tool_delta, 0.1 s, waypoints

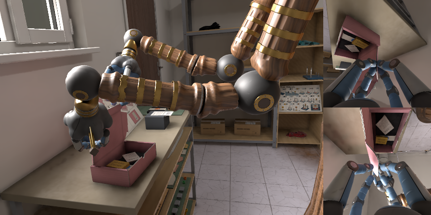R -186 190 910, -25 76 -59, 48 -44 -76, 36, tips 0 -28 179, 27 0 179, 0 28 179, -28 0 179. L -252 290 744, -23 76 61, -49 45 -75, 4, tips 0 10 178, 11 -1 179, 0 -13 178, -12 0 178. Base. Camera 454, -2 25 97, 100 8 0

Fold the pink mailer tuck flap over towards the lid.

R506501513500500500501t500500500i500500500m500500500r500500500 L500499500500500500496t498484489i477508485m495514491r514498492 B500501500
